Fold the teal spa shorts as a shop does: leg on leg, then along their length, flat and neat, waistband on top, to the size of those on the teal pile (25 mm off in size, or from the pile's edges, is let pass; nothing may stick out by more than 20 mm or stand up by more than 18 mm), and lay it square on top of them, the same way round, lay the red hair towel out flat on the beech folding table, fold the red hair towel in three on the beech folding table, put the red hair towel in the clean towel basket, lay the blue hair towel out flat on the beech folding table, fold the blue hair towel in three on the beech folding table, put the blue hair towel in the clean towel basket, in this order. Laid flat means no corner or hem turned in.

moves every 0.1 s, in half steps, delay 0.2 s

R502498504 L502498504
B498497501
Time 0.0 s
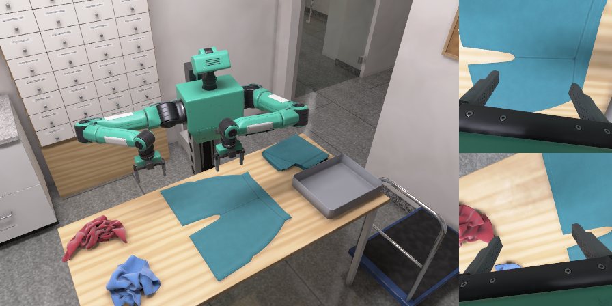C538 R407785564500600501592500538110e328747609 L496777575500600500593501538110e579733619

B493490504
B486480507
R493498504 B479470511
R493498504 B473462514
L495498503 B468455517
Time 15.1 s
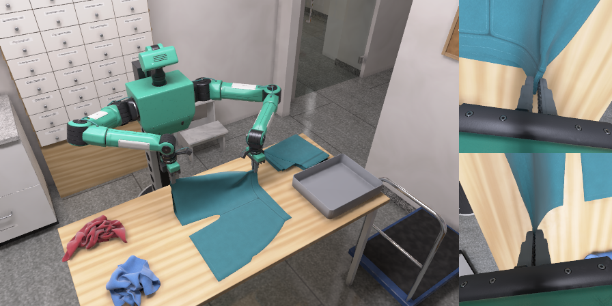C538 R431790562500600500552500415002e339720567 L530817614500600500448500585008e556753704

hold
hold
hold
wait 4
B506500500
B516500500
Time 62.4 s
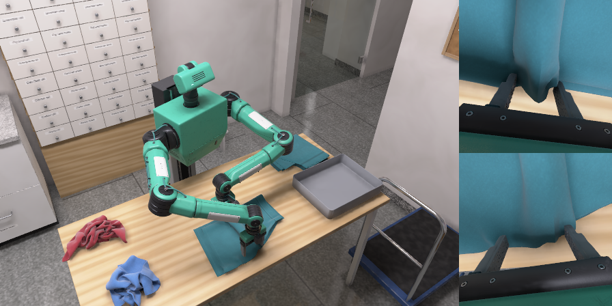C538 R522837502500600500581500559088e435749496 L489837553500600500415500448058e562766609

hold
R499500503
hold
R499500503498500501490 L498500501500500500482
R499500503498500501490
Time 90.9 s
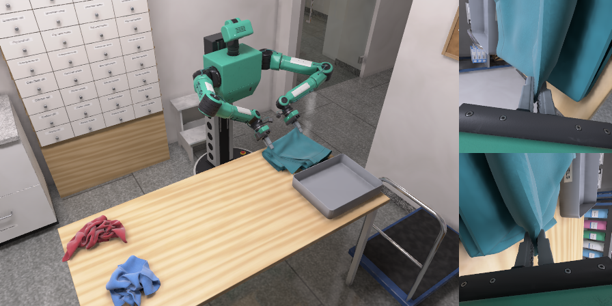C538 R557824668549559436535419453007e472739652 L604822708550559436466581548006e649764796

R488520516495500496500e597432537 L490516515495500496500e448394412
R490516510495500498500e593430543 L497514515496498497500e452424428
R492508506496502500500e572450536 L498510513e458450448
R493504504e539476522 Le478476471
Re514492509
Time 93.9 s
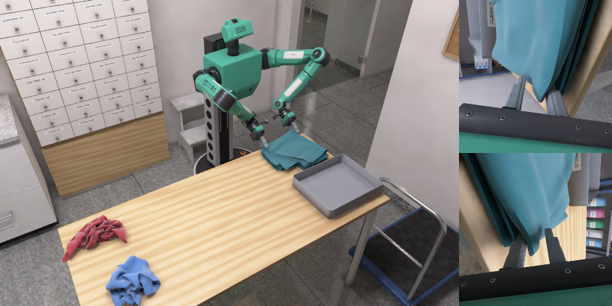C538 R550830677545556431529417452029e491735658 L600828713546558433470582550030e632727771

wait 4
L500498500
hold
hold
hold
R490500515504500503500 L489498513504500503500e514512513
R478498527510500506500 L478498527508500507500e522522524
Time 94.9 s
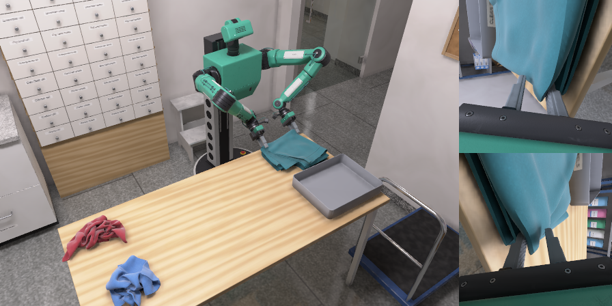C538 R550830678544557431530418451030e490735658 L600828713546558433470582550030e633727772

R469496539514500509500e474506489 L471496538512500510500e528522531
R468492542517500511500e459514483 L467492540516500509500e527518533
R471486536520498512500e457498487 L469484535520500512500e523508540
R477478528521498514500 L474476528522498515500e524498544
R483470523522498515500 L482468521522498515500e523492547
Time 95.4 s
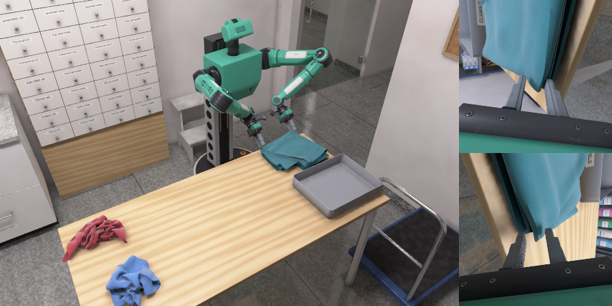C538 R544829685540566437535425444030e485736656 L595827719543566438466575556030e638731778

R488464516522498515500 L487464518522498515500e521488548
R495462507522498515500 L492460511522498515500e511474542
R498460501522498515500 L496460505522498515500e502462533
R501458497524498515500 L499458498522498515500e497456529
R503456496523498513500 L501456497522496515500
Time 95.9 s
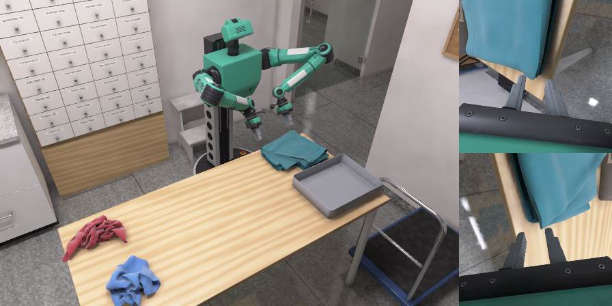C538 R540822689531582452545443431030e474725656 L590819725533582454455557569030e643728789

R504458495521496514500 L501456497519496515500
R505460493518496513500 L503458496518496513500
R507466492515498510500 L504466495516498512500
R506474494511500508500 L504474495511498508500
R503486496 L502486499505500504500
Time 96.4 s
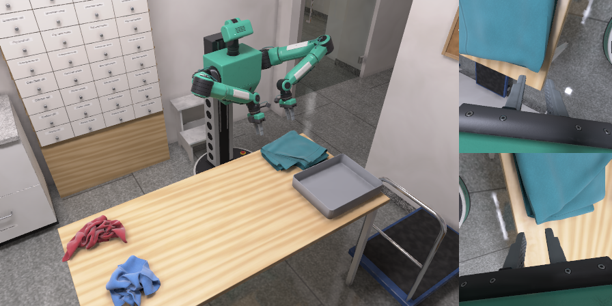C538 R541811688521593470553463423030e463715659 L591808724523593471447537577030e642718796

R500494500 L500494500501500502500
L498498501
hold
R498500501500498500535 L499500503500500500520
R504498498501494502500
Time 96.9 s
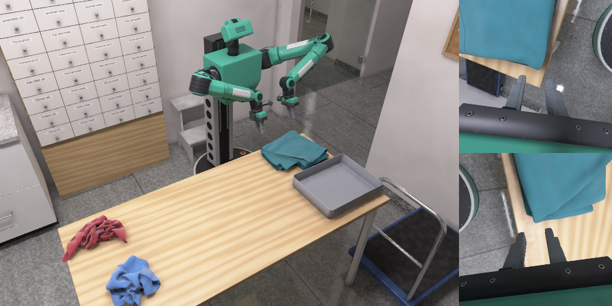C538 R542808687518595475554469422030e461713659 L591804723519595476445530578030e642717797

R512496493502490504500 L501500502503500501500
R518496491503486505500 L501498502504498503500
R522496486503482505500 L503498501505498504500
R525496484504478507500 L503500501505500504500e500500500
R529496482505474509500 L503500501505500504500
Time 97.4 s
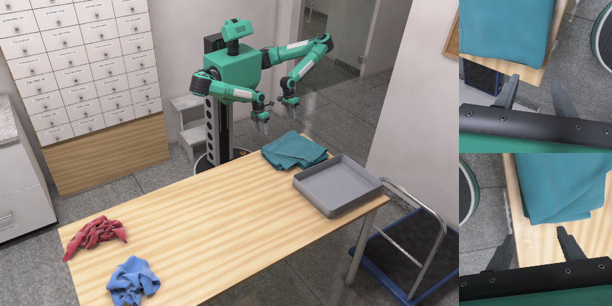C538 R545807685517596478562472426065e461714659 L592805723518596478444528578050e642717797

R534496479505472509500e520506499 L503500501507498505500
R539496475505468509500e524510498 L504500500508498507500
R541496476506466511500e530514497 L505502497508498507500
R543496475507466512500 L505502497507498505500
R543496475507466512500 L505502497507498505500
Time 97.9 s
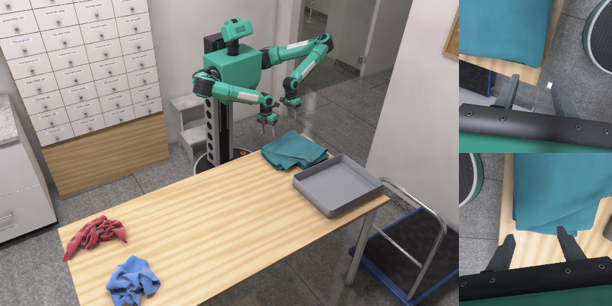C538 R554807679514598487581481444065e465715658 L593805723513598484442520579050e642718798

R543498475506466511500 L504502498508498507500
R543496475506464511500 L505502497508498507500
R544498476506464511500 L505502497508498507500
R544498476506466511500 L505504497508498507500
R546498475505466509500 L505504497507498505500
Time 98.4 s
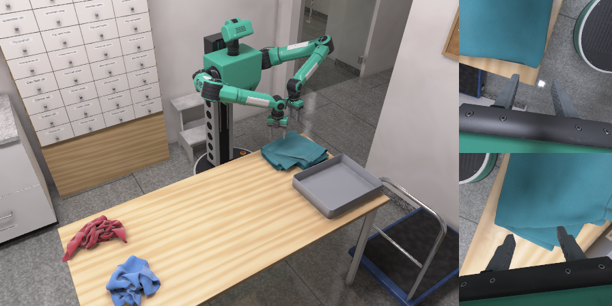C538 R566806672505600496596494472065e475721658 L595806721507599492440511579050e643720797

R548502474503464505500 L507504496507498505500
R547506473501462502500e549520510 L506504494507500505500
R548508472499462498500e549524510 L506504494506500506500
R549512474497464499500 L506506494505498504500
R550518475497464499500 L505510493
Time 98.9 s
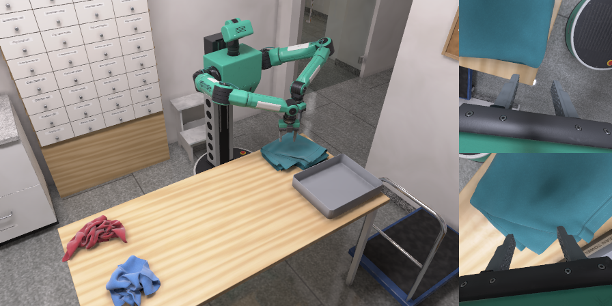C538 R579807665500600501600500505065e488727659 L597808720502600499439502579050e643722795

R552520474499462498500 L506516490
R550522475499464498500 L508520489
R549524478500466500500 L508524489
R546524480498468501500 L506524490e499512485
R541522483497470499500 L507522492e497508486
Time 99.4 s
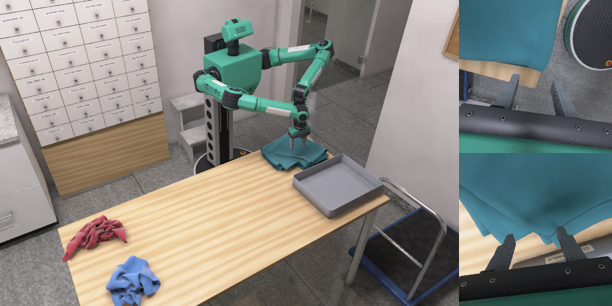C538 R593813658500600500593500537065e500736662 L599812717500600500438500578050e644725793

R534518484499474498500 L505520493
R529516487499478498500 L503518494
R524514489499484498500 L503514494
R519512492499488498500 L503510496
R509504495498492501500 L499504498
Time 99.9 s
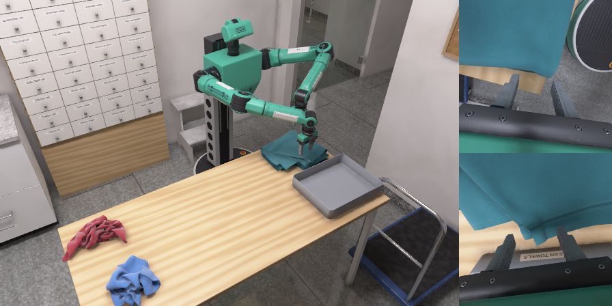C538 R603819653500600500581500559065e512744668 L601818715500600500438500578050e643728791

hold
R496498502499500498500
L498498501
R497498499
L498500501
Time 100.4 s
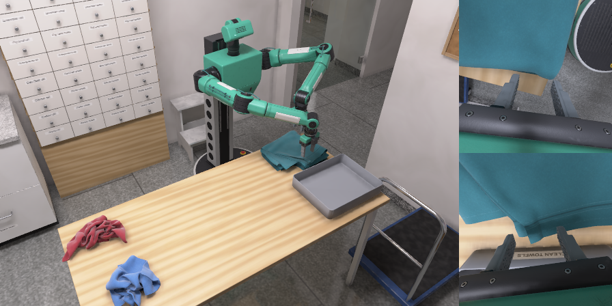C538 R605820653500600500578500562065e515746670 L601819714500600500438500578050e643729790

R501506497 L500506500
R504514495502500499500 L502516499
R507524492503500496500 L504526498
R507530492503500496500 L504532500
R504534495503500496500 L502534499
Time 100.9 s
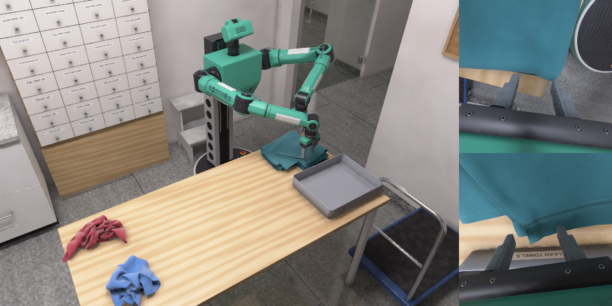C538 R606822651501600501578499562065e516748670 L602821714500600500438500578050e644730789

R500536500 L500534500
R498534501 L498534501
R496534502 L498532501
R498530501 L499528503
R497522499 L499526503500500500497
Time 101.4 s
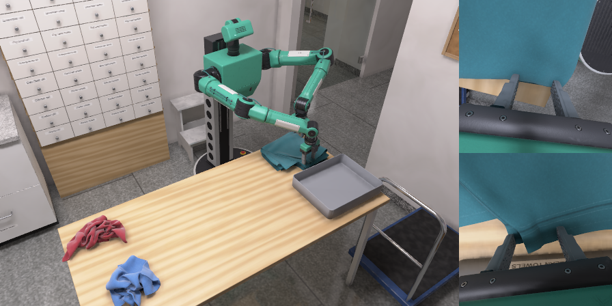C538 R607832650503600502578497562065e517754671 L602831713500600500438500578050e644735787

R497522499 L501528502500500500490
L501526502502500499505
L503526501502500499508
hold
hold
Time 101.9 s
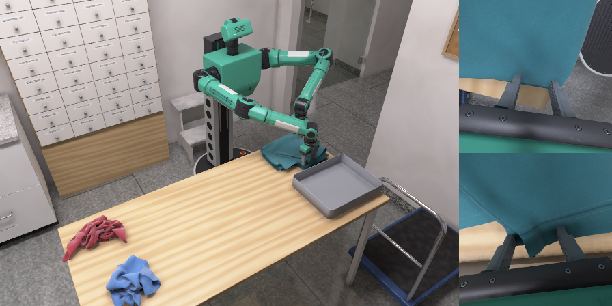C538 R607833650504600502578496562065e518757672 L602831713500600499438501578050e644737787

hold
R494522497501500502490
R490522494501500502490
R486522491498500501490
R486522491498500501490
R486522491
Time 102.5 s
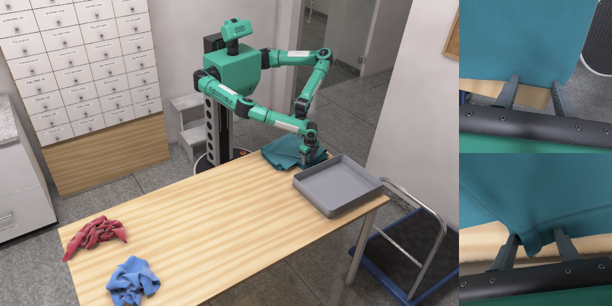C538 R607833650504600502578496562055e518757671 L602831713499600499438501578050e644737787

R490522494500500504497 L502526504504500498500
hold
hold
hold
hold
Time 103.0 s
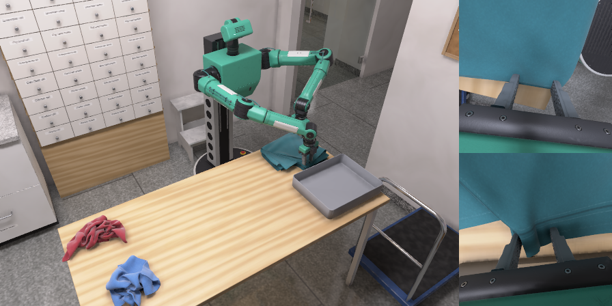C538 R606833650504600503578495562045e517757670 L602831713499600499438500579050e644737787

hold
R499502498500500500500 L501500497500500500500
hold
L499504498
L496502502
hold
R497498499498500501511 L498500501
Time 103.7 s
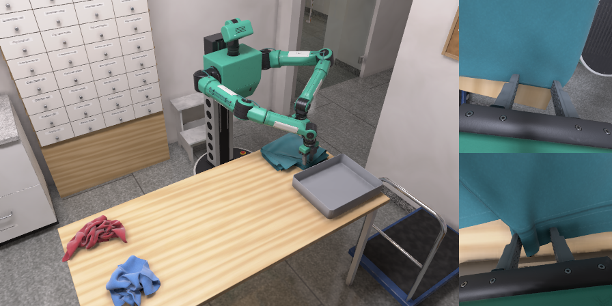C538 R606833649505600503578494562044e516756670 L602831713499600499438500579050e644737788

R496486497497500504500 L498492501
R495470498497500506500 L498482501502500499500
R493456499495500507500 L498470501
R488450502 L500464500501500497500
R479452507496500502500 L502464499
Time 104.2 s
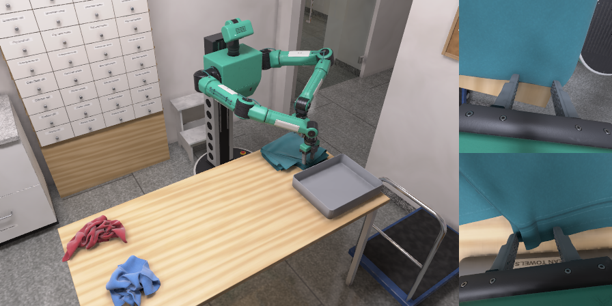C538 R606829649501600502578498562055e516754670 L603829713499600500438500579050e644736788

R469458510 L505468493
R457464514 L510470485
R452470517 L512476480
R455476517 L512482480
R465486514 L510488485
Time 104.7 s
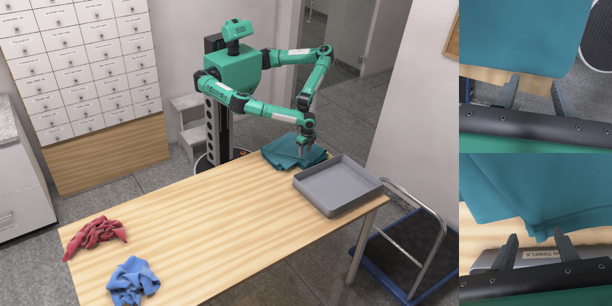C538 R600819651500600499578501562055e510745666 L604821711500600500438500579050e644732789

R481492508 L506494494
hold
hold
hold
hold
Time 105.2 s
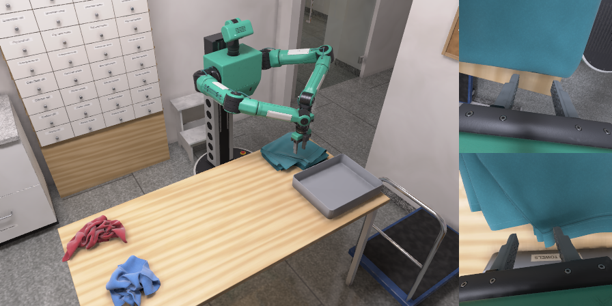C538 R594815653500600499578500562055e502741662 L607818708500600500438500579050e644732788

hold
R498500501
L498498501
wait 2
R480498518 L504498491
R462498534 L513500482
R445498545e457480484 L520500473e493506479
R436500555 L525498466
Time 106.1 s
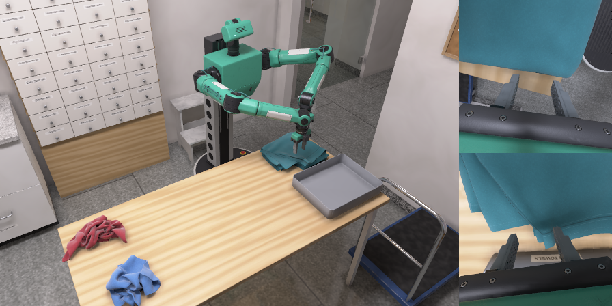C538 R593816654500600499578501562055e501741662 L607818707500600500438500579050e643732788

R432498559 L529498464
R435498560 L527500465
R444498553 L522498470
R455500540 L517498477
R474498523 L510498488
